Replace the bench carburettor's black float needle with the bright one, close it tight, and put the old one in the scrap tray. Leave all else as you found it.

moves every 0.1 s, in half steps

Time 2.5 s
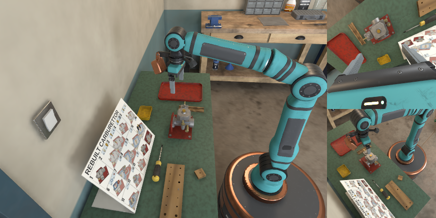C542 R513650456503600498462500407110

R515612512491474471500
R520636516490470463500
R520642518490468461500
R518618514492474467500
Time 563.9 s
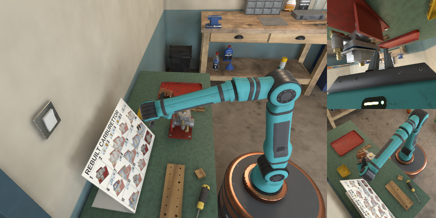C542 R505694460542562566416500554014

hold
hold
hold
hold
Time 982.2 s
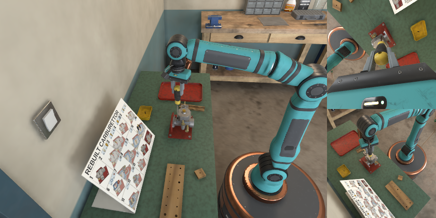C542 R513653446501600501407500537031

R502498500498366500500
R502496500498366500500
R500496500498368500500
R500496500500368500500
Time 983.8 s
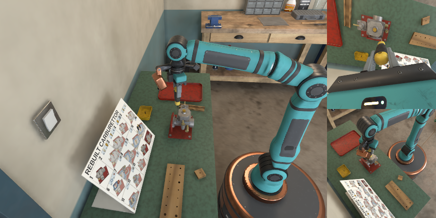C542 R513654445500600500529500404031

R502498500502544500500
R502500502502590500500
R502500502502626500500
R502500502502632500500
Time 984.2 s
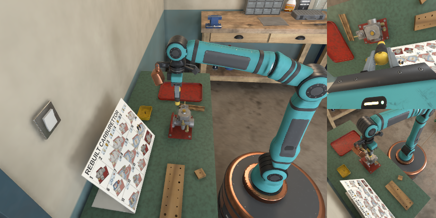C542 R513654446500600500478500402031

R504500502502634500500
R504500502502634500500
R504500502502634500500
R504500502502634500500
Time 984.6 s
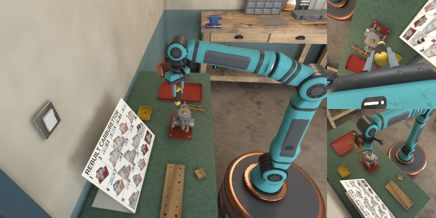C542 R513654446500600500414500449031

R504500500502634500500
R504500500502634500500
R504500500502634500500
R504500500500634498500
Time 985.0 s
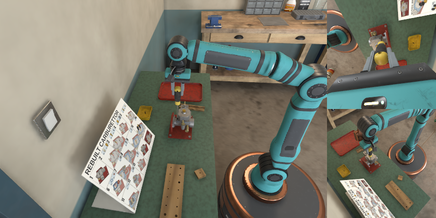C542 R513654446500600500404500527031

R504500500500634500500
R504500500500634500500
R504500498500634500500
R502500498500634498500
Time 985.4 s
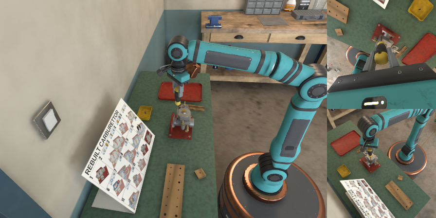C542 R513654446500600501453499588031

R502498498500620498500
R502494500500580500500
R504490500500526500500
R504488500498464500500
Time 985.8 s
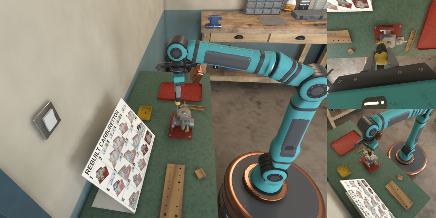C542 R513653446500600501493499600031

R502490500498418500500
R500496502500386500500
R502498502500374500500
R502498502500368500500
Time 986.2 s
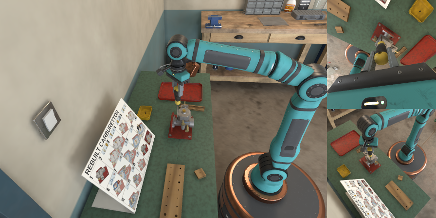C542 R513653446501600500433500575031

R502496500500368500500
R500496500500366500500
R502496500500366502500
R502498500500366500500
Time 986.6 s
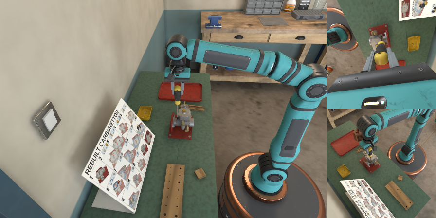C542 R513653446501600500400501503031

R502498500500366500500
R500498500500366500500
R500496500498366500500
R502496500498368500500
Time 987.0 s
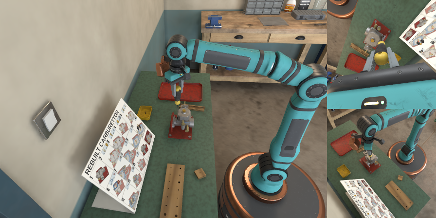C542 R513653446501600501429501430031

R502496500498368500500
R502498498500370500500
R502498498500386500500
R502498498500410500500
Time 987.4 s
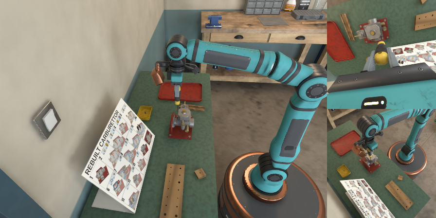C542 R513653445500600501495501400031

R502502500498446500500
R502504502
R502504502
R502502500
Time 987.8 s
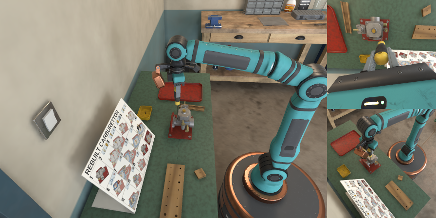C542 R513654446500600500512500401031

hold
hold
hold
R502498500500544500500
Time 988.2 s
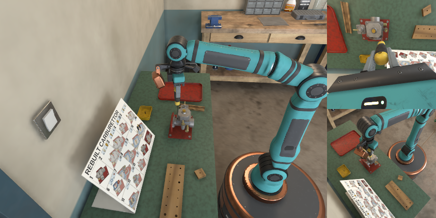C542 R513654446500600500511500401031

R502500502500590500500
R502500502500626500500
R504500502500634502500
R504500500502636500500
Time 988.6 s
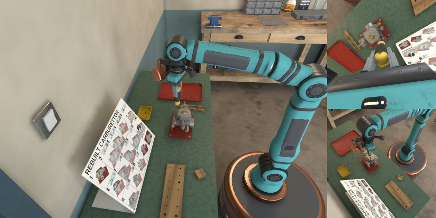C542 R513654446500600500443500418031

R504500500502636500500
R502500500500634500500
R504500502500634500500
R504500500500634500500
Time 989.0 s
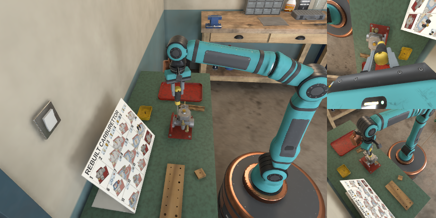C542 R513654446500600500401500485031

R504500500502636500500
R504500498502636500500
R504500500500636500500
R504500500500634500500
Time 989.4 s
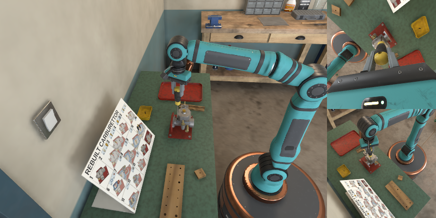C542 R513654446500600500422500562031

R504500500500634500500
R504500498500634500500
R502496498500608500500
R502492500500562500500
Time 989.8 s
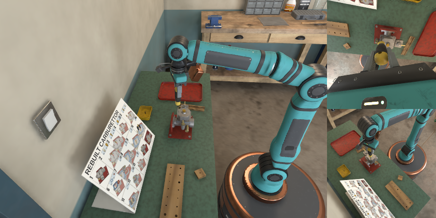C542 R513654446500600500484500599031

R502488500500500500500
R504490500500442500500
R504492500500400500500
R502496502500378500500
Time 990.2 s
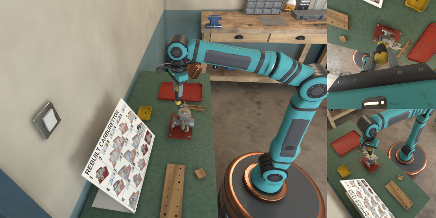C542 R514653446500600500460500592031

R500496502500370500500
R500498502500368500500
R500498500500368500500
R500498500500368500500
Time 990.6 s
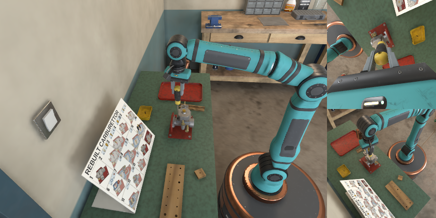C542 R513653446501600500404501527031

R500496500500366500500
R502496500500366500500
R502496500498366500500
R502498500498366500500
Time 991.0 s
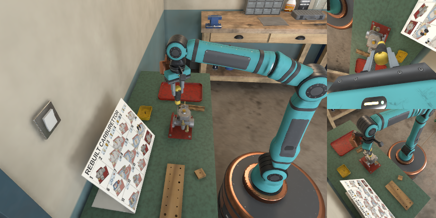C542 R513653446501600501414501449031

R500498500498366500500
R500498498498366502500
R502496498498368500500
R502496498500376500500
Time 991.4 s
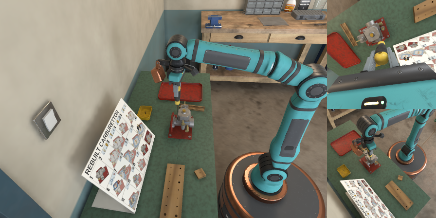C542 R513653446500600500478500403031

R502496500500396500500
R502500500500426500500
R504504500498460500500
R504506500
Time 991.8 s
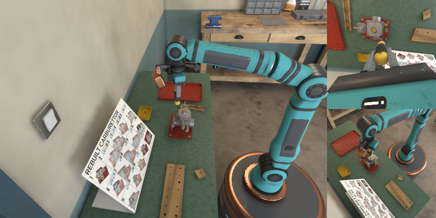C542 R513653445500600500520500402031

R502504500500496500500
R502500500
hold
hold
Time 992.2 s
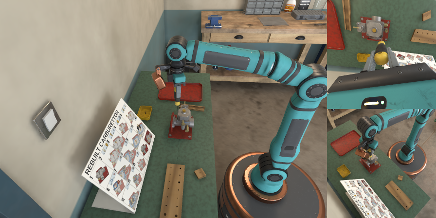C542 R513654445500600500521500402031

R502498502500546500500
R502500502500592500500
R502500502500628500500
R504500502502636500500
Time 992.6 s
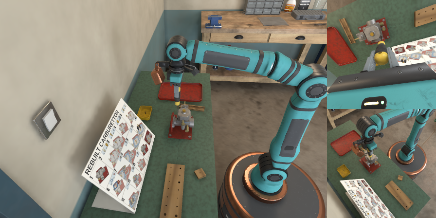C542 R513654446500600500469500405031

R504500500502638500500
R504500500502638500500
R504500500502638500500
R504500502502638500500
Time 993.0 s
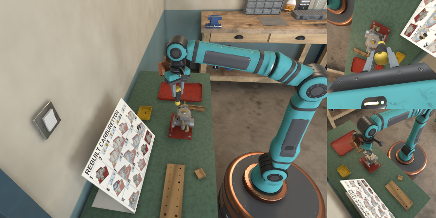C542 R513654446500600500409500460031

R504500502500638500500
R504500500500638500500
R504500500502638500500
R504500498502638500500
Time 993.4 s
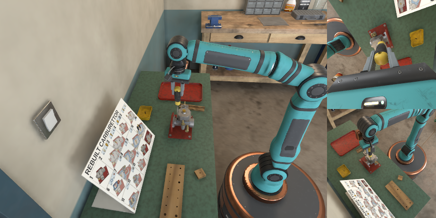C542 R513654446500600500408500539031

R504500500500640500500
R504500500500634500500
R504500500500596500500
R502500500500552500500
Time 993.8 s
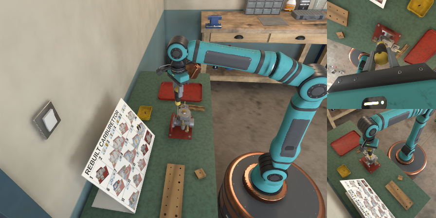C542 R513654446500600500453500589031

hold
hold
hold
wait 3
R502498500500496500500
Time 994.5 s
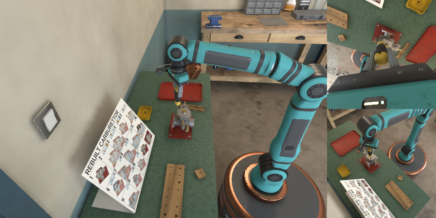C542 R513654446500600500456500590031

R502494500500488500500
R502486500500486500500
R504474500500486500500
R500458496502472500500
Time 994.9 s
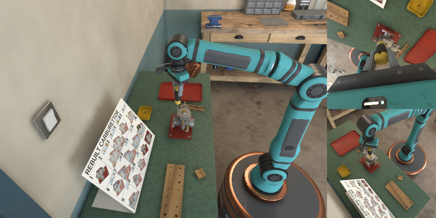C542 R513652446501600500450500586031

R491452487504450498500
R460480448513430487500
R426520407522424478500
R404562369533426472500
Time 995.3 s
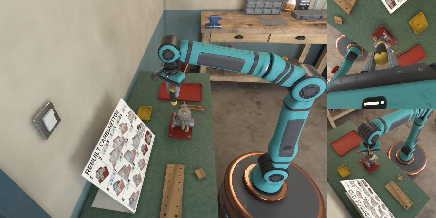C542 R505650436507599510420500560031

R404580351538430476500
R421588345542432481500
R437596348543434485500
R457602378537450490500
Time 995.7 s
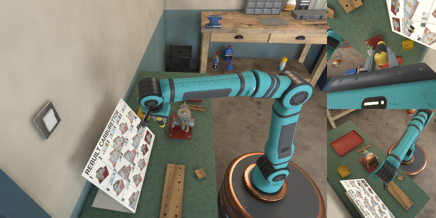C542 R491666409509591539403500523031

R475606418525468493500
R492594461516486498500
R500578484508494499500
R503548494
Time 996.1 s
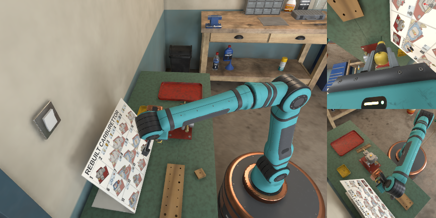C542 R489682401506587549401500513031

R502522498502500500500
hold
hold
hold
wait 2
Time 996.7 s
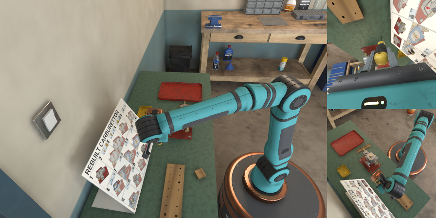C542 R488684401507586550401500513031

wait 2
R501506488500500500508
R499518472
R497536450
R493552436498500500508
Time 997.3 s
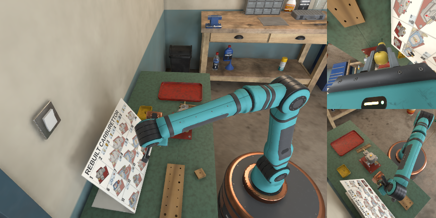C542 R488687397507586551401500513032

R493568432
R493580432
R496588442
R497590450
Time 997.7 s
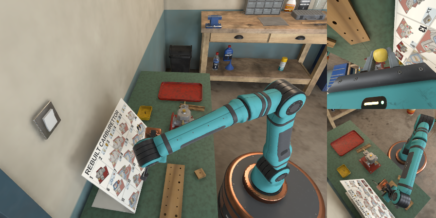C542 R486700385507586550401500513032

R498586462
R499578472
R500566482
R501550490
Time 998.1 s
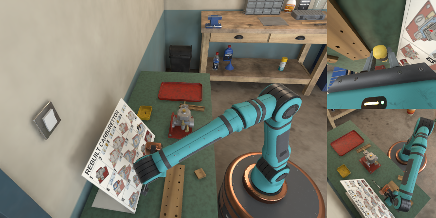C542 R486715379507586550401500513032

R502530496
R502516498500500500518
R502506500
hold
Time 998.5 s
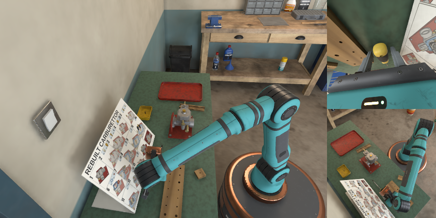C542 R486720379507586550401500513050

hold
hold
hold
hold
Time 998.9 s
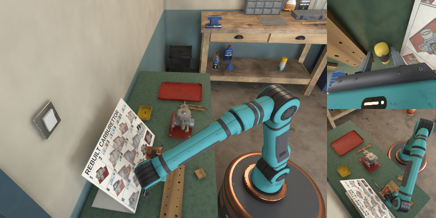C542 R486720379507586550401500513050

hold
hold
R502470502
R504438500
R510396499
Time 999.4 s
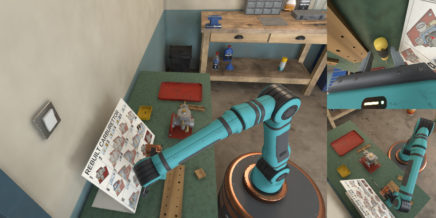C542 R486714379507586550401500513050

R522370498
R532352497
R538354496500500500520
R534382496
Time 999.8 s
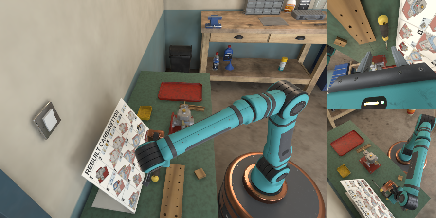C542 R491690378507586550401500513067

R526418497500500500500
R516456498
hold
hold
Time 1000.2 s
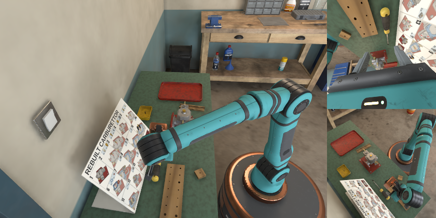C542 R493682377507586550401500513070

hold
hold
hold
hold
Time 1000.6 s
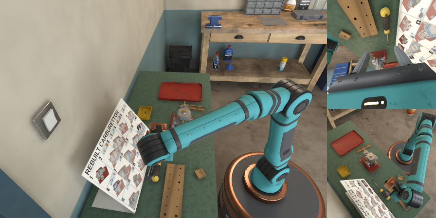C542 R493682377507586550401500513070

hold
hold
hold
hold
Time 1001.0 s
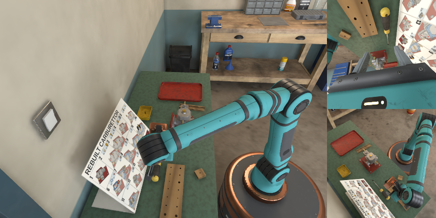C542 R493682377507586550401500513070

done
